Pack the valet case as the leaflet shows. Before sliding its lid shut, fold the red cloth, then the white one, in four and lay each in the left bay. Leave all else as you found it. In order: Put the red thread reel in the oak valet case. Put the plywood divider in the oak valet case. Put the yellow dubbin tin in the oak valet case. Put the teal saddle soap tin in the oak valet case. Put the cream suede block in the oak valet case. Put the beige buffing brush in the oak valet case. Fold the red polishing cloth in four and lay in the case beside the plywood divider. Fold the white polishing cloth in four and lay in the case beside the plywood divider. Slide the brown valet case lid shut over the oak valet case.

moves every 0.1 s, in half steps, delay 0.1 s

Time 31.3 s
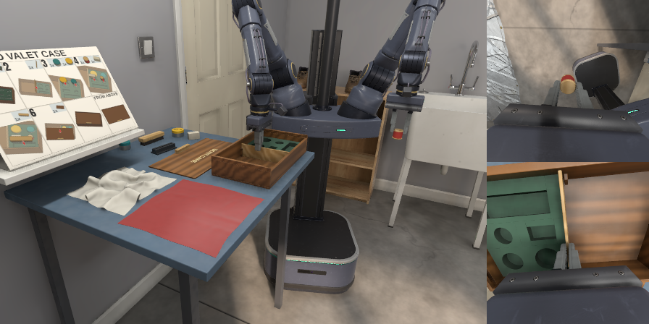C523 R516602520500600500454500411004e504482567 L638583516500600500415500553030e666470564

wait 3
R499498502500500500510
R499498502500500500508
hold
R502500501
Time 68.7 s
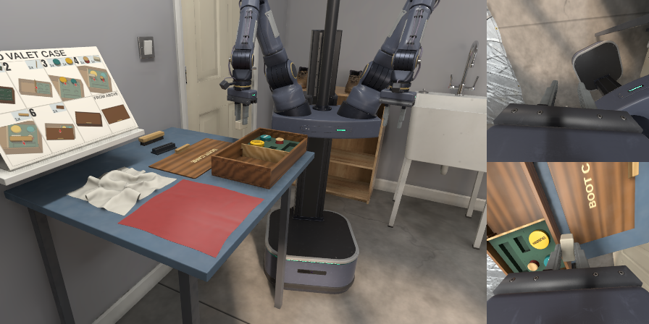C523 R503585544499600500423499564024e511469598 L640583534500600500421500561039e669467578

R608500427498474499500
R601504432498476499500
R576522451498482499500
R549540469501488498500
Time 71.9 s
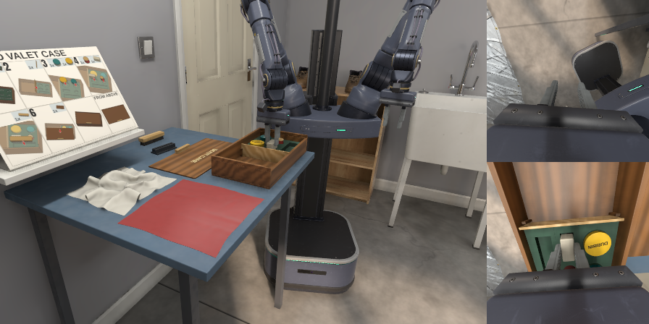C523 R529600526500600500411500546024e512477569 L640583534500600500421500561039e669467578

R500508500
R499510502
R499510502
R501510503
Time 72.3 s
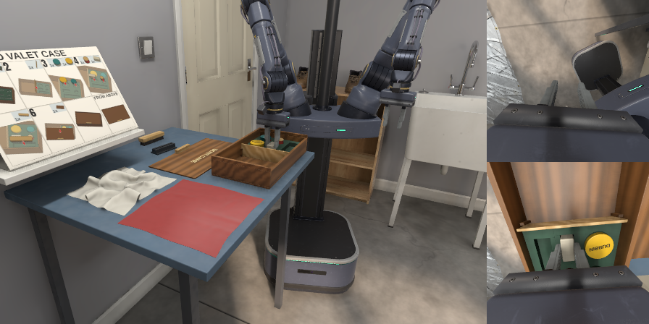C523 R529602526500600500411500546024e512478567 L640583534500600500421500561039e669467578

R502510501
R501498503
hold
hold
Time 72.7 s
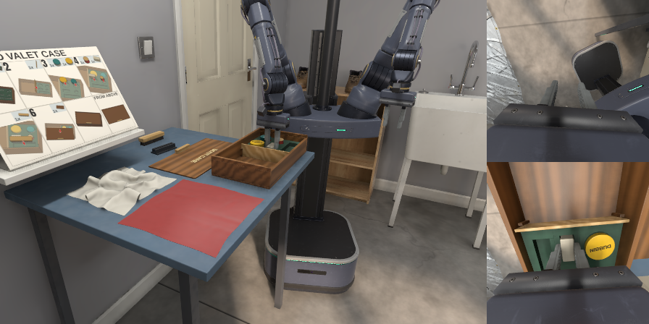C523 R529602526500600500411500546024e512478566 L640584534500600500421500561039e669467578

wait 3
R500498500500500500510
hold
hold
R501500503
hold
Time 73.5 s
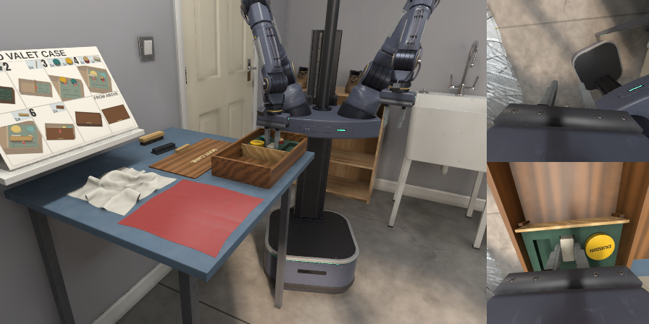C523 R529602526500600500411500546031e512478566 L640583534500600500421500561039e669467578

R501488503
R499472502
R494450504
R485432508
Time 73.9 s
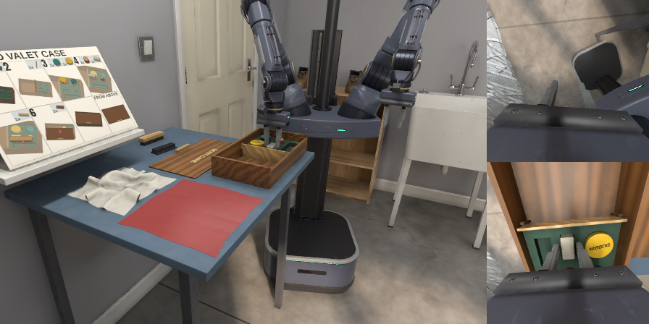C523 R529600526500600500411500546034e512477568 L640583534500600500421500561039e669467578

R454440520502502501500
R412470532
R380492543503502504500
R371500547503502504500
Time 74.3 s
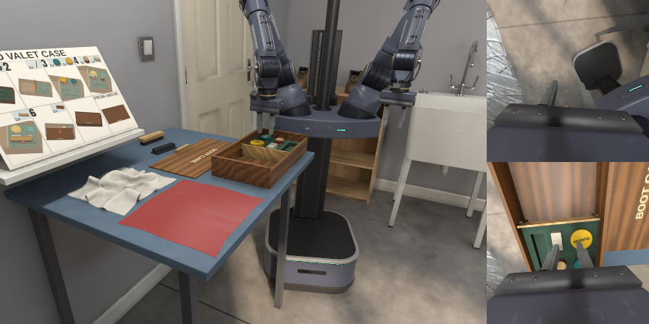C523 R519589530499600500412499547034e510473581 L640583534500600500421500561039e669467578

R376498547503502504500
R373498548503502504500
R376498547502502505500
R373500548
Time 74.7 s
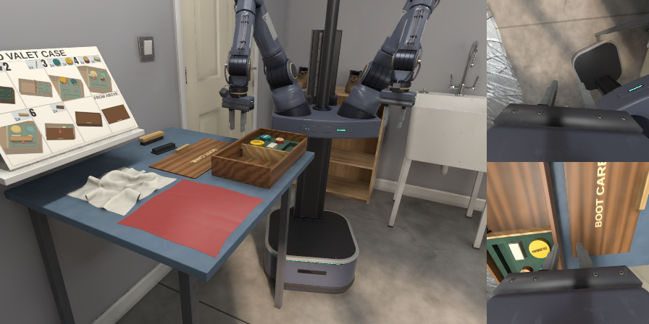C523 R493589539498600502412497548034e506472589 L640583534500600500421500561039e669467578

R374500547500502504500
R374500547502502505522
R374498547503502504500
R376498547503502504500
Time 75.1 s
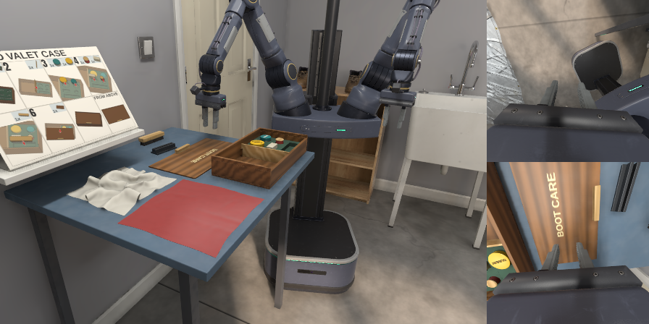C523 R467590548495600503413494549034e501474591 L640583534500600500421500561039e669467578

R377498548502502505500
R376498547502502505500
R377498546
R374498547503502504500
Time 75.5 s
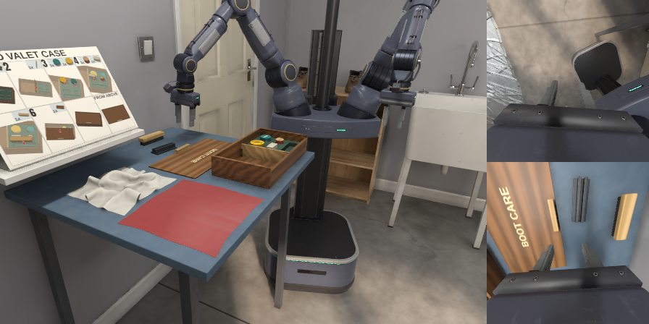C523 R441589558493600505414492551056e493480590 L640583534500600500421500561039e669467578

R376498547502502505500e445550504
R378500547502502505500
R397518540
R428544527501502503500
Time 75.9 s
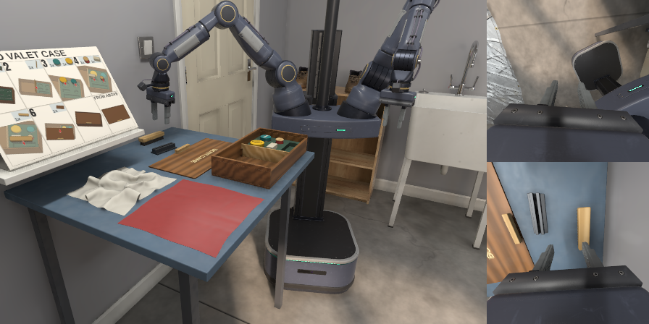C523 R415590567491599506415489552056e482490590 L640583534500600500421500561039e669467578

R462558514
R486554506
R499536502
R504516502
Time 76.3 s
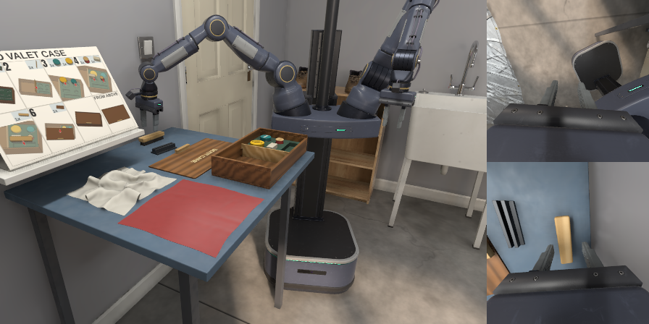C523 R404600571491599507415488552056e474501589 L640583534500600500421500561039e669467578

R502504501
hold
hold
hold
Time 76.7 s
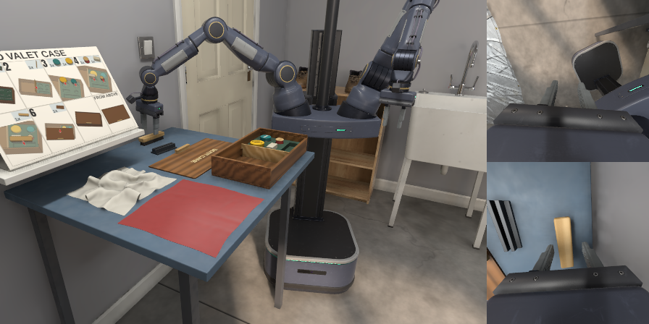C523 R404603571490599507416488552056e473503588 L640583534500600500421500561039e669467578

hold
hold
R505496503
hold
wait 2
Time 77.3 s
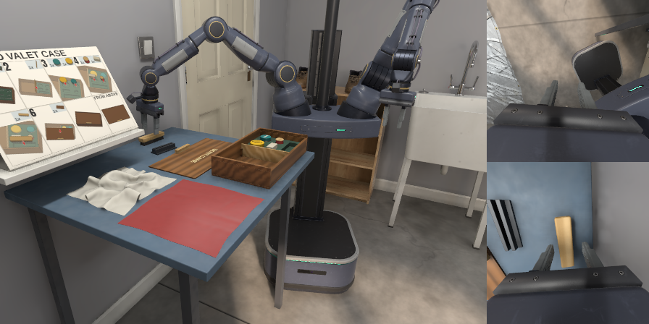C523 R405602571490599507416488552056e473502588 L640583534500600500421500561039e669467578

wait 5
R506510501
R509524500
R508528502
R504520502499500502460
R504514502499502502460
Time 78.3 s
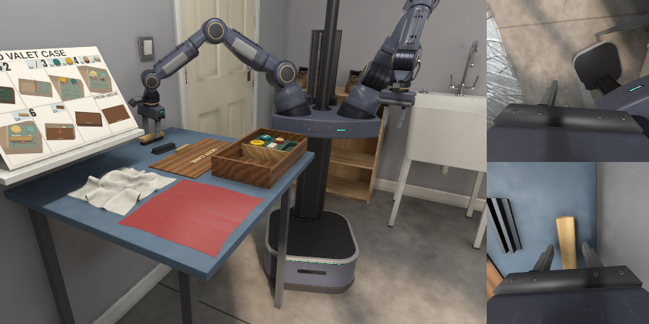C523 R405606571490599507416488552056e472504588 L640583534500600500421500561039e669467578

R502508501499500502460
R502502501500500500500
R502498501500500500460
R502498501500500500460
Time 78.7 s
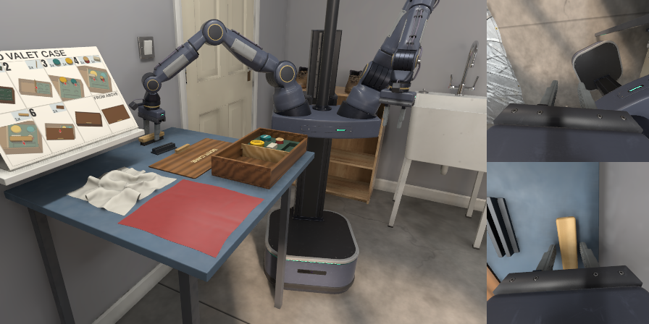C523 R405609571489599507416488552040e472505588 L640583534500600500421500561039e669467578

hold
hold
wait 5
R503476504
R503448504
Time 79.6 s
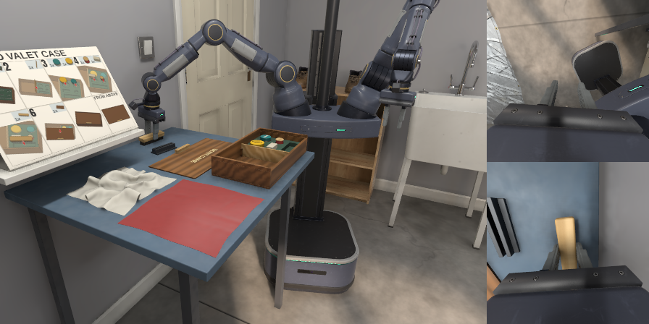C523 R406608571490599507416488552031e472505588 L640583534500600500421500561039e669467578

R504416502
R510406498
R536412491
R565430481499500497500
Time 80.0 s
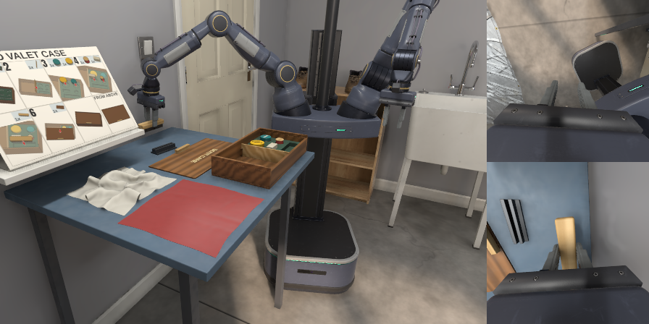C523 R407592571489599507416487552031e476497589 L640583534500600500421500561039e669467578

R597460472499498497500
R615484466497498496500
R627496465
R630498464497498496500
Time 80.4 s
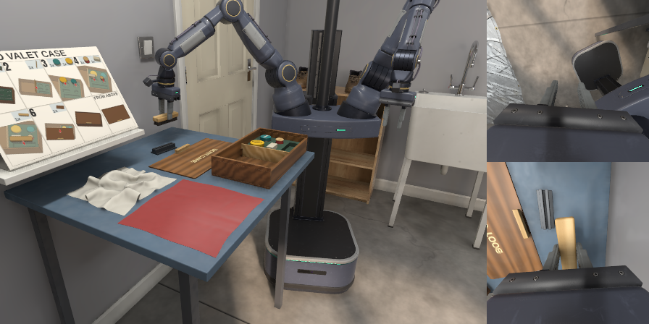C523 R427585564491599505415489552031e488484591 L640583534500600500421500561039e669467578

R628498463
R625498464498498495500
R626498462
R626498462498498495500
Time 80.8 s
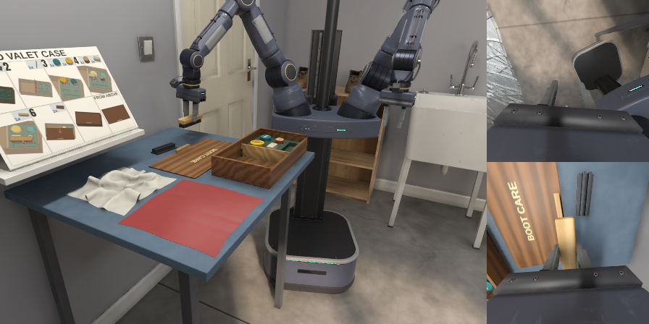C523 R453585557493600504414492551031e499475594 L640583534500600500421500561039e669467578

R623498465
R625498464497498496500
R625498464
R627498465497498496500
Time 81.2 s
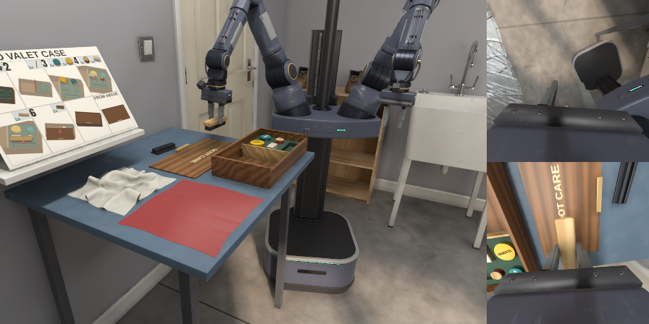C523 R479585549494600503413494550031e506471596 L640583534500600500421500561039e669467578

R623498463498498495500
R625500464
R625500464499498497500
R628498463497498496500
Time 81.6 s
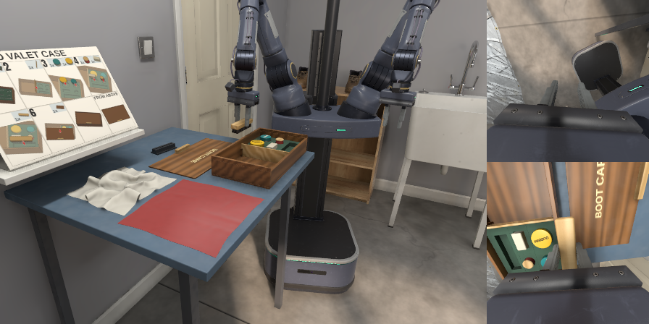C523 R504585541496600502413496549031e509470594 L640583534500600500421500561039e669467578

R625498464498498495500e504506457
R623500465498498495500e507510450
R618500465e515510443
R610504468497498496500
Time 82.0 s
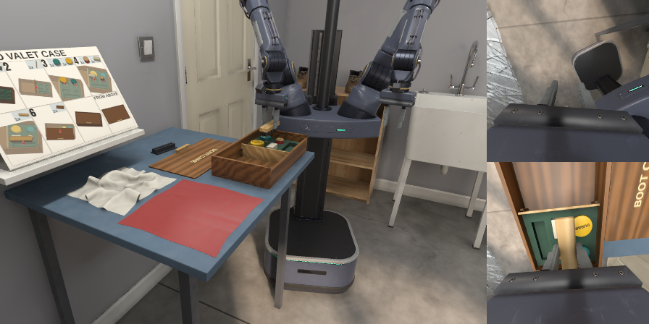C523 R533585533498600501412498547031e512471583 L640584534500600500421500561039e669467578

R583522477
R549542487
R521548495
R507542499
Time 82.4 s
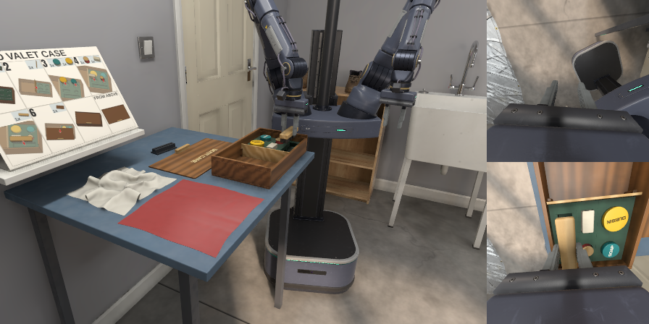C523 R545591529500600500412499547031e515473573 L640583534500600500421500561039e669467578

R501526503
R499512502
hold
hold
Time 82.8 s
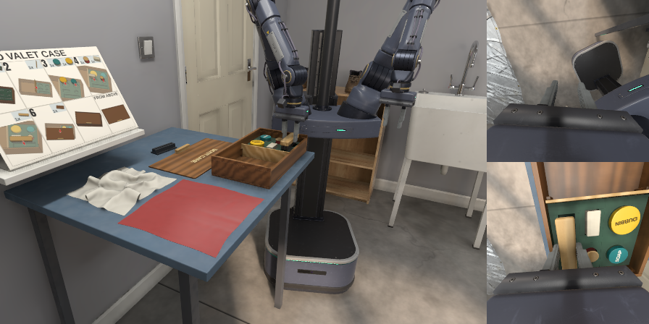C523 R545596529500600500412500547031e516476567 L640583534500600500421500561039e669467578

hold
hold
hold
R496500503
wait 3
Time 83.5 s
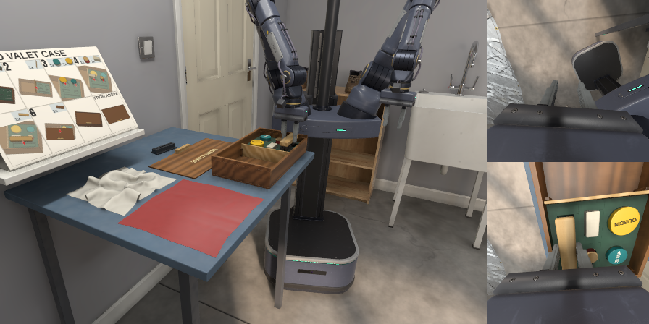C523 R545597529500600500412500547031e516476567 L640583534500600500421500561039e669467578

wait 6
R499502502
R499506502
R499510502
R501510503
R501508503
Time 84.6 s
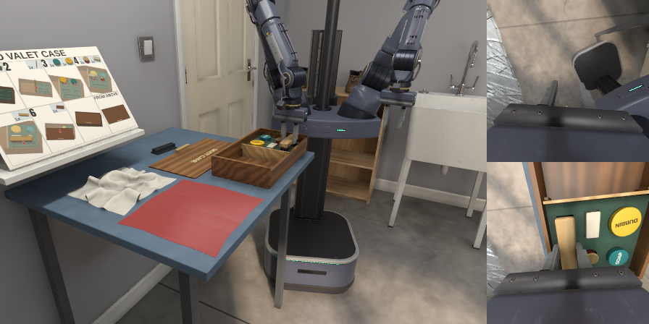C523 R544598529500600500412500547031e516476566 L640583534500600500421500561039e669467578

R501508503
R499510502
R499510502
R499510502
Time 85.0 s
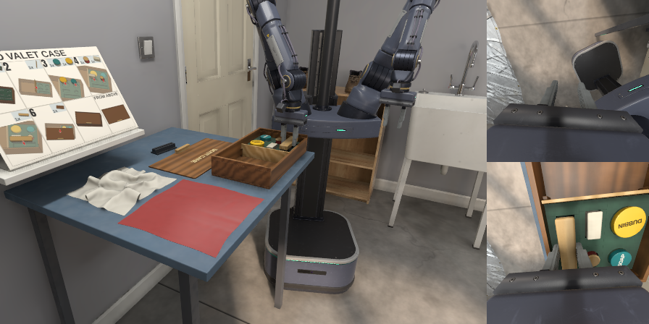C523 R545600529500600500412500547031e517477564 L640583534500600500421500561039e669467578

R499508502
R501508503
R501508503
R501510503
